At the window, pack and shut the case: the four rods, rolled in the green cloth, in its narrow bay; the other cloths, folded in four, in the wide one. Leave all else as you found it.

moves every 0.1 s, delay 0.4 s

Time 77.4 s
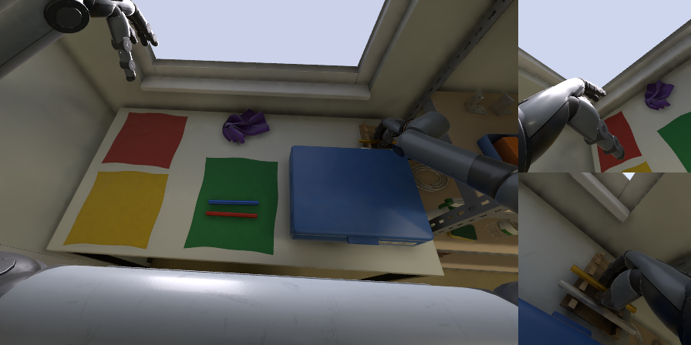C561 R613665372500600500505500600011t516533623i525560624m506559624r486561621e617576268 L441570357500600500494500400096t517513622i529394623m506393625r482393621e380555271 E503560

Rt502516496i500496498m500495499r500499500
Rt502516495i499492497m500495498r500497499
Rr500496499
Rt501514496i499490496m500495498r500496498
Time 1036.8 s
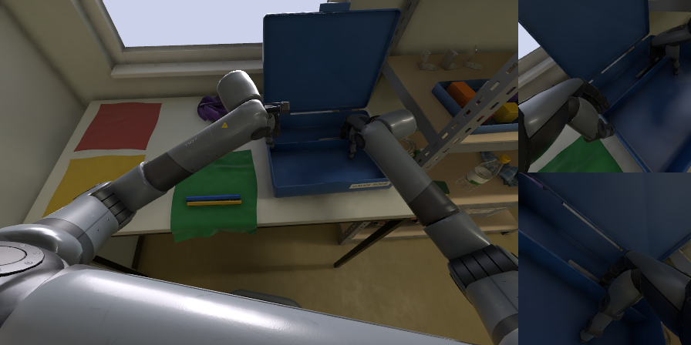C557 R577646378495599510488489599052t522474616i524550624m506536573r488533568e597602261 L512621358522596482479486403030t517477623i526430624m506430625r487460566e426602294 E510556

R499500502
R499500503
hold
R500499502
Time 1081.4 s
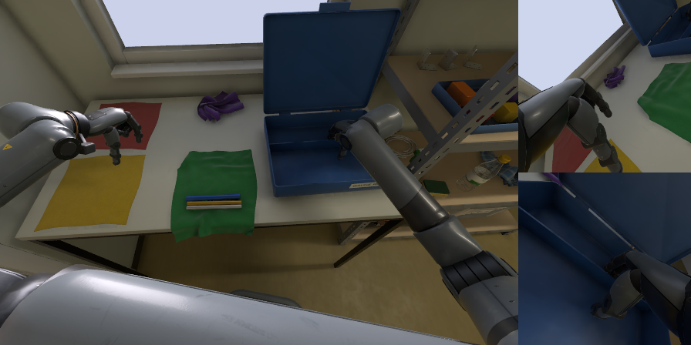C557 R566643367500600495490505599058t517509623i527584625m506584624r487540567e595605260 L418615352512598517464520409054t509528614i524450622m506464573r488467567e378571236 E510556

hold
hold
hold
R501501500
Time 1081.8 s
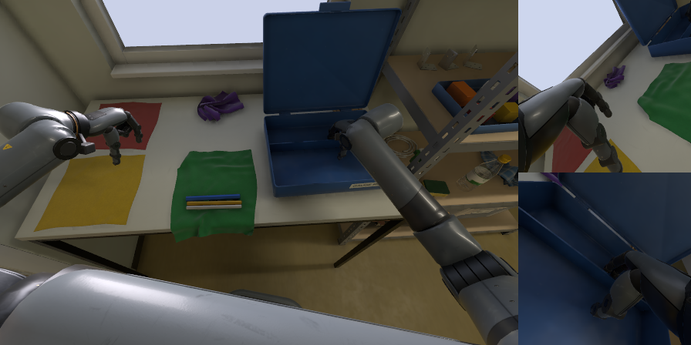C557 R566643367500600495490505599058t517509623i527584625m506584624r487540567e595605260 L418615352512598517464520409054t509528614i524450622m506464573r488467567e377570236 E510556

hold
R500501500
R500502501
R500502502
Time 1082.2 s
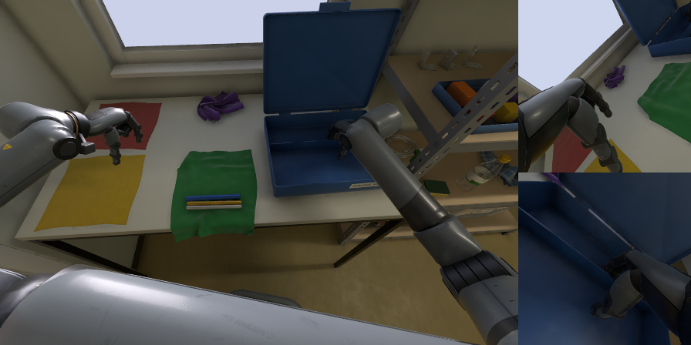C557 R566643367500600495490505599058t517509623i527584625m506584624r487540567e595604260 L418615352512598517464520409054t509528614i524450622m506464573r488467567e377570236 E510556

R500501502
R500502502i500502500
R500502502
R500502502i500503500
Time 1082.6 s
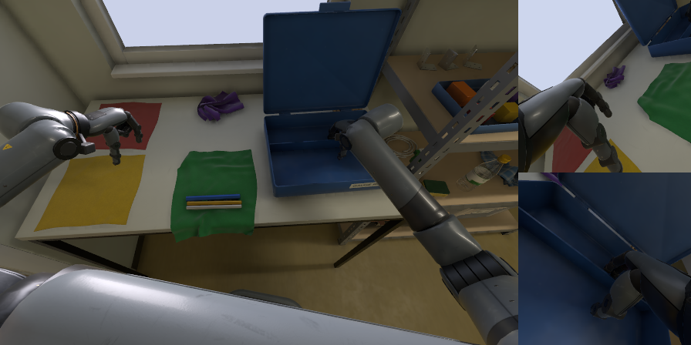C557 R566643367500600495490505599057t517509623i527583625m506584624r487540567e595605260 L418615352512598517464520409054t509528614i524450622m506464573r488467567e377570236 E510556

hold
R500502501
R500502501
R500502501
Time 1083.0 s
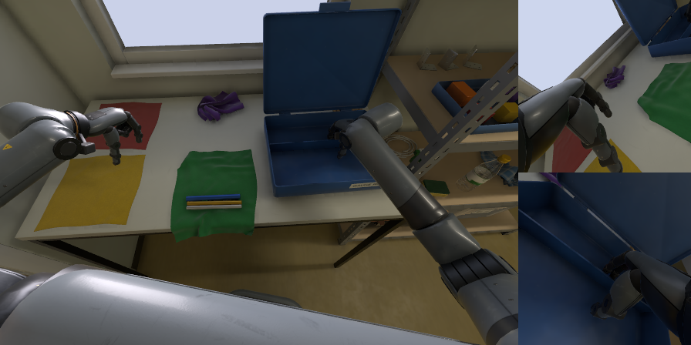C557 R566643368500600495490505599058t517509623i527583624m506584624r487540567e595604261 L418615352512598517464520409054t509528614i524450622m506464573r488467567e378570236 E510556

hold
hold
hold
hold
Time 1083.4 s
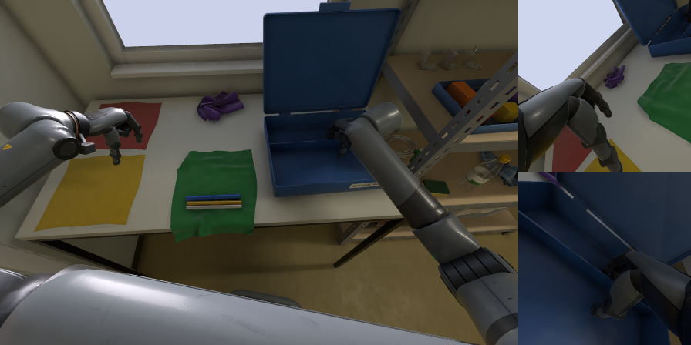C557 R566643368500600495490505599058t517509623i527585624m506584624r487540567e595604261 L418615352512598517464520409054t509528614i524450622m506464573r488467567e378570236 E510556

R500499500i500500501
hold
R500499498i500499500
R499499495
R500500495
R501500496
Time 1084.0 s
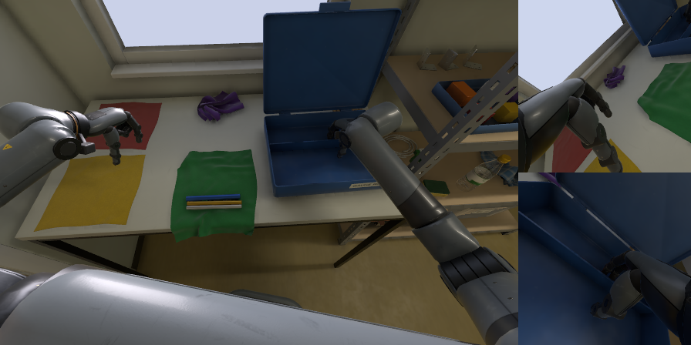C557 R566643368500600495490505599059t517509623i527585625m506584624r487540567e595604261 L418615352512598517464520409054t509528614i524450622m506464573r488467567e378570236 E510556

hold
R500500500
hold
R500500500500500499500
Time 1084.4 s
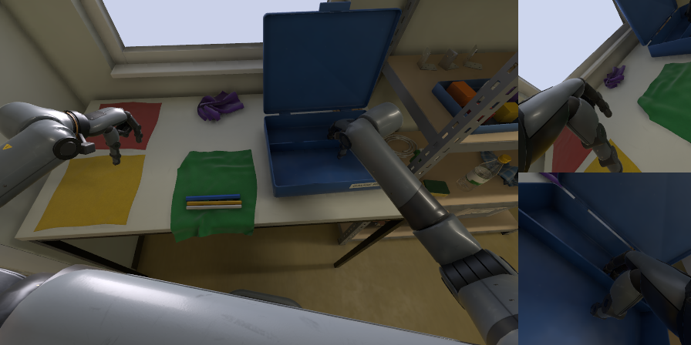C557 R566643367500600495490505599058t517509623i527584625m506584624r487540567e595604260 L418615352512598517464520409054t509528614i524450622m506464573r488467567e377570236 E510556

hold
hold
hold
R500501500
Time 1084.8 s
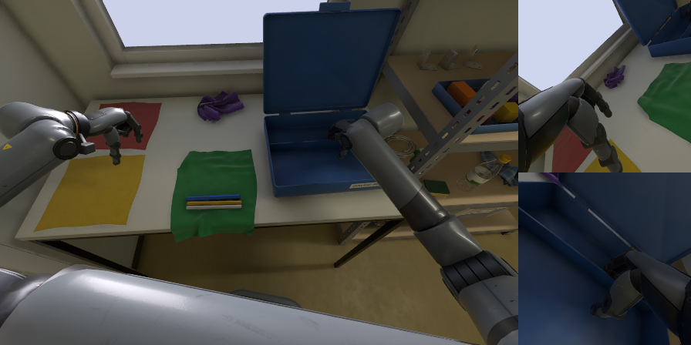C557 R566643366500600495490505599058t517509623i527584625m506584624r487540567e595604260 L418615352512598517464520409054t509528614i524450622m506464573r488467567e377570236 E510556

hold
R499502499
R499503499500500501500
R500505500
R500506500
R500500500500500500500m500501501
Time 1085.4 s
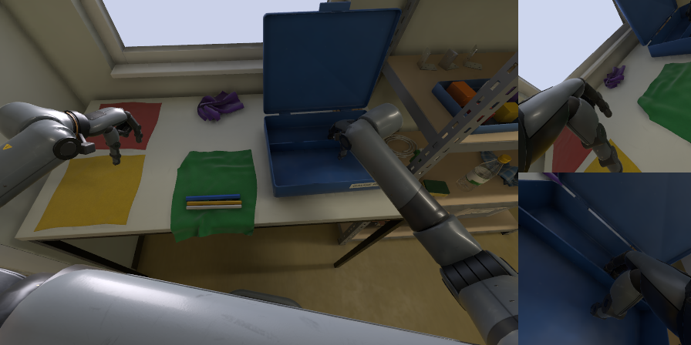C557 R566643366501600495490505599058t517509623i527584625m506584624r487540567e595604260 L418615352512598517464520409054t509528614i524450622m506464573r488467567e377570236 E510556

hold
Rm500501501
hold
hold
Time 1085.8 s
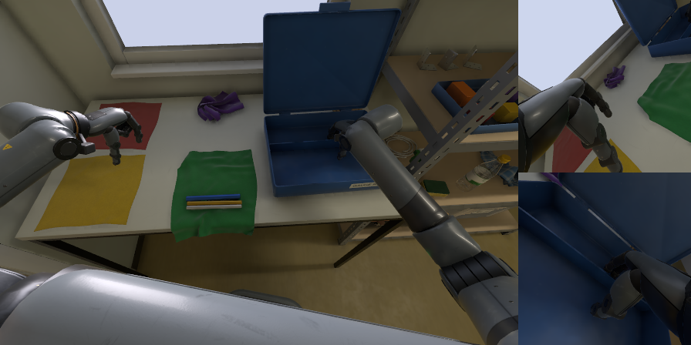C557 R566643367501600496490504599058t517509623i527584625m506583624r487540567e595605260 L418615352512598517464520409054t509528614i524450622m506464573r488467567e378570236 E510556

hold
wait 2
R500501501
R500501502
R500501502
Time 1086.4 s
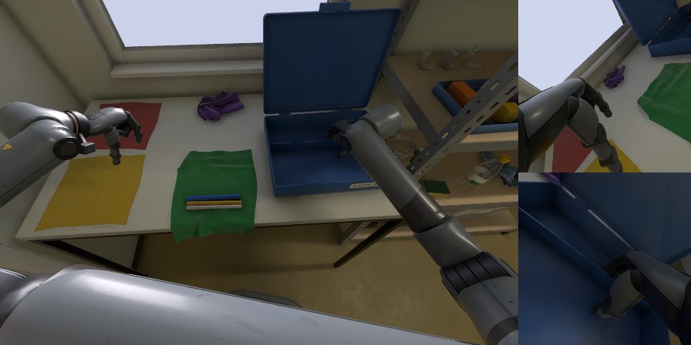C557 R566643367501600496490504599058t517509623i527584625m506584625r487540567e595605260 L418615352512598517464520409054t509528614i524450622m506464573r488467567e378570236 E510556

R500501503
R500501503
R500501503
R500501503
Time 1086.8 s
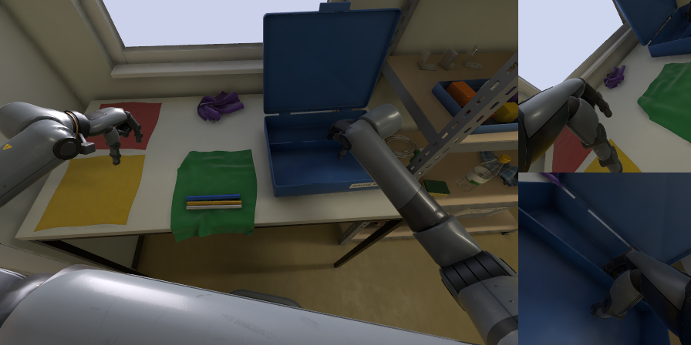C557 R566643367501600496490504599058t517509623i527584625m506584625r487540567e595605260 L418615352512598517464520409054t509528614i524450622m506464573r488467567e378570236 E510556

hold
R500500502m500499500
R500500502
hold
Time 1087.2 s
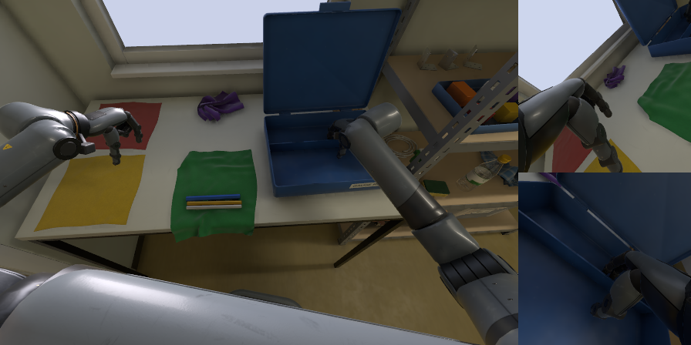C557 R566643368501600496490504599058t517509623i527584625m506585625r487540567e594604261 L418615352512598517464520409054t509528614i524450622m506464573r488467567e378570236 E510556

R500501500
R500501500
R500501500
hold
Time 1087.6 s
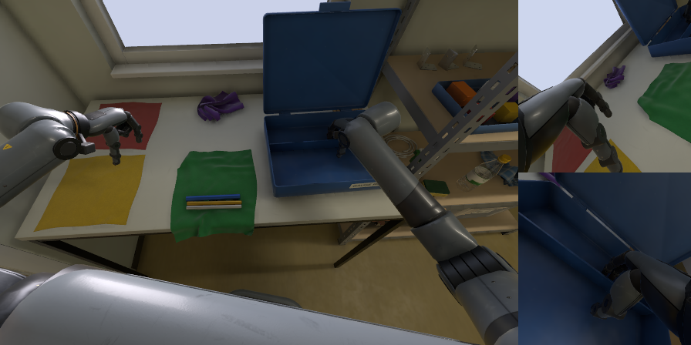C557 R566643369501600496490505599058t517509623i527584625m506584625r487540567e594604262 L418615352512598517464520409054t509528614i524450622m506464573r488467567e377570236 E510556

hold
R500498500
R500497500
R500494500
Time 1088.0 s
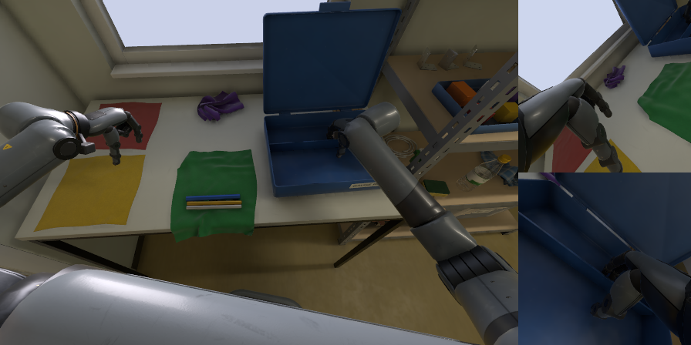C557 R566644369501600495490505599058t517509623i527584625m506584625r487540567e594604262 L418615352512598517464520409054t509528614i524450622m506464573r488467567e377570236 E510556

R500492500499500500500
R500492498
R500494496
R501497494
R501500493
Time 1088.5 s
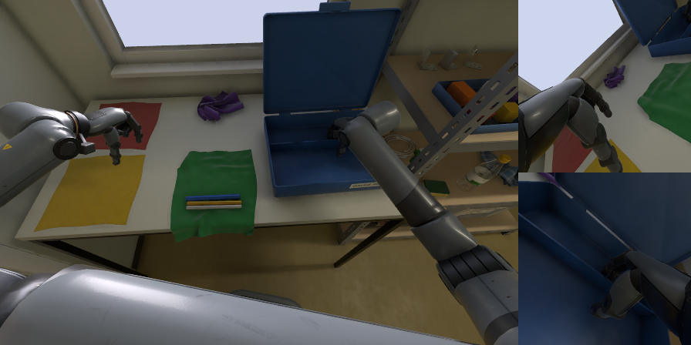C557 R566643369501600495490505599058t517509623i527584625m506584625r487540567e594604262 L418615352512598517464520409054t509528614i524450622m506464573r488467567e377570236 E510556

R501502495
R501503498
hold
R500501500
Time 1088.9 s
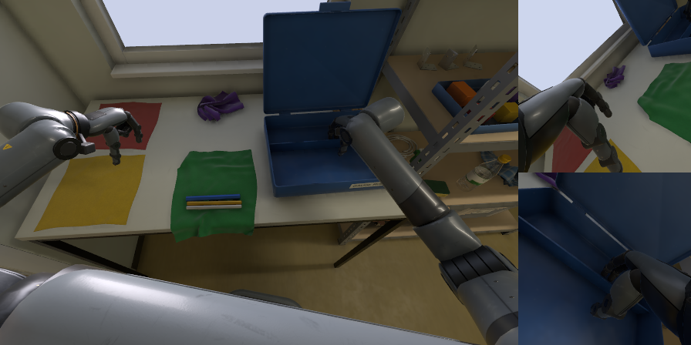C557 R566640368501600495490505599058t517509623i527584625m506584625r487540567e595604261 L418615352512598517464520409054t509528614i524450622m506464573r488467567e377570236 E510556

hold
hold
hold
R500501500
